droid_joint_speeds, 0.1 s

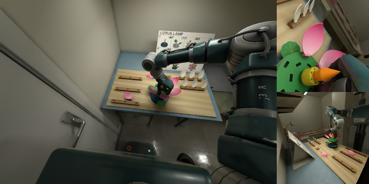R joints 103 21 -123 98 103 -101 157, 438 -114 128, -31 2 -95, -4 -100 0, 13, tips 15 27 124, 15 66 125, 6 44 67, -10 42 60, -22 40 53. Torso joints 732. Base. Head 7 58. Camera 123 6 619, 53 6 -85, 11 -99 0

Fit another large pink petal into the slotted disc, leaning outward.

[0.02, 0.01, 0.01, 0.01, 0.02, -0.02, -0.01, 0.86, 0.000, 0.000, 0.000, 0.000, 0.000, 0.000, 0.000, 0.000, 0.000, 0.000, 0.000, 0.000, 0.000, 0.000, 0.000, 0.000, 0.000, 0.000, 0.00, 0.00, 0.00]
